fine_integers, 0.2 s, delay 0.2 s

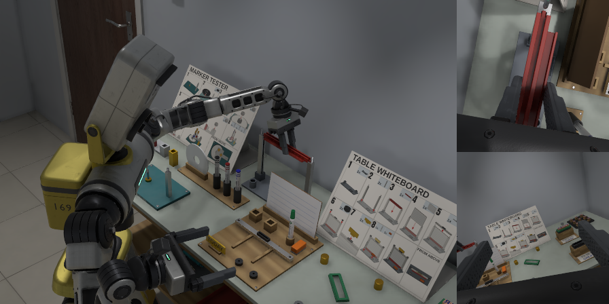R 345 -298 480, 81 58 -7, 57 -82 -10, 110. L 476 537 203, 26 -22 -94, -64 -77 0, 28. Base. Camera 468 -1180 1310, -10 83 -55, 99 13 2
34473,-29810,47986,-19379,-5167,-17503,11000,47568,53746,20325,28029,-10166,4975,2792,0,0,0

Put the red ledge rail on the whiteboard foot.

34466,-29811,47988,-19379,-5168,-17503,11000,47490,53827,19498,28036,-10166,4973,7,-4,-6,0
